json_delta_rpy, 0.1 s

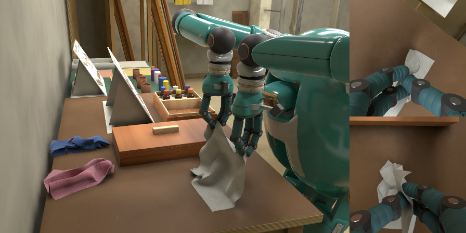R 365 37 149, 5 2 -100, -99 -9 -5, 0, tips 0 -5 146, 12 1 146, -12 3 148. L 363 214 151, 4 0 -100, 88 48 4, 0, tips 0 1 145, 12 -7 147, -12 -2 146. Base. Camera 716 874 502, -25 -90 -34, -96 27 0

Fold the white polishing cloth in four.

{"right": {"position": {"x": -6.2, "y": 0.2, "z": -5.6}, "rotation": {"roll": -0.1, "pitch": 0.1, "yaw": 0.1}}, "left": {"position": {"x": -5.8, "y": -0.1, "z": -5.4}, "rotation": {"roll": -0.1, "pitch": 0.3, "yaw": 0.3}}}
